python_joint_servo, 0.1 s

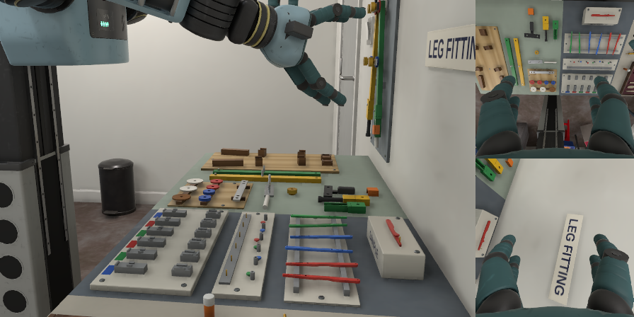R joints 110 79 -125 116 18 -3 64, 577 -240 310, 80 52 -29, 20 23 95, 112, tips 19 -66 131, 19 66 131, -19 66 131, -19 -66 131. L joints 112 5 -93 68 -69 97 -26, 486 -27 381, 0 0 -100, 0 -100 0, 112, tips 19 66 131, 19 -66 131, -19 -66 131, -19 66 131. Torso joints 773. Base. Camera 515 -957 316, -13 97 -23, 99 13 -1
right.servo_j([1.917, 1.387, -2.187, 2.025, 0.308, -0.057, 1.119])
right.gripper.move(0.112)
right.move_thumb(0.019, -0.066, 0.131)
right.move_index(0.019, 0.066, 0.131)
right.move_middle(-0.019, 0.066, 0.131)
right.move_ring(-0.019, -0.066, 0.131)
left.servo_j([1.956, 0.088, -1.619, 1.186, -1.210, 1.701, -0.458])
left.gripper.move(0.112)
left.move_thumb(0.019, 0.066, 0.131)
left.move_index(0.019, -0.066, 0.131)
left.move_middle(-0.019, -0.066, 0.131)
left.move_ring(-0.019, 0.066, 0.131)
torso.move(0.773)
base.move(0.000, 0.000, 0.000)

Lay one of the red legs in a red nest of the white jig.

right.servo_j([1.811, 1.309, -2.120, 2.024, 0.647, -0.607, 1.118])
